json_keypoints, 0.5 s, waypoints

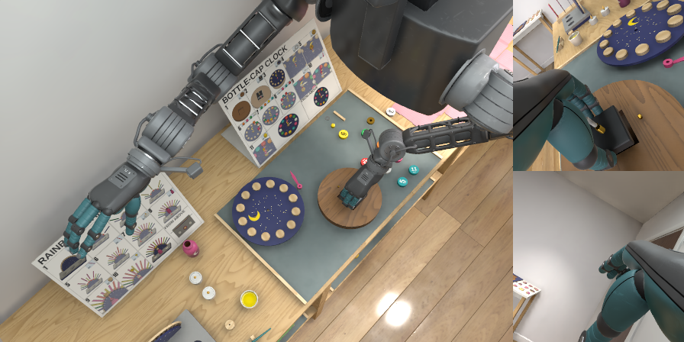R 747 -83 649, 72 16 -67, 67 6 74, 96, tips 15 -12 123, 21 106 124, 4 106 125, -13 107 122. L 163 70 70, 2 -2 -100, -100 1 -2, 51, tips 14 -12 124, 21 -78 125, 4 -78 125, -12 -78 122. Base. Camera 677 313 1439, -24 -34 -91, -71 70 -8
{"right": {"points": [660.4, -102.6, 729.6, 707.8, -87.0, 606.1, 786.0, -79.9, 691.5], "thumb": [15.0, -12.1, 123.0], "index": [21.1, 105.7, 124.2], "middle": [4.0, 106.4, 125.3], "ring": [-12.5, 106.7, 121.6]}, "left": {"points": [161.1, 72.3, 189.8, 128.1, 70.6, 69.1, 198.7, 69.8, 70.5], "thumb": [14.4, -12.4, 124.5], "index": [20.7, -77.8, 125.2], "middle": [3.7, -78.2, 125.1], "ring": [-12.2, -78.4, 121.8]}, "base": [0.0, 0.0, 0.000]}

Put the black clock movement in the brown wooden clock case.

{"right": {"points": [659.9, -103.3, 729.4, 707.4, -87.6, 605.9, 785.6, -80.6, 691.3], "thumb": [14.9, -12.0, 123.1], "index": [21.1, 105.6, 124.3], "ring": [-12.6, 106.7, 121.6]}, "left": {"points": [173.9, 80.8, 177.2, 139.6, 67.2, 59.7, 195.5, 66.5, 56.8], "thumb": [14.3, -35.5, 120.5], "index": [21.1, -64.7, 123.2], "middle": [4.0, -71.0, 123.4], "ring": [-12.4, -76.1, 121.7]}}
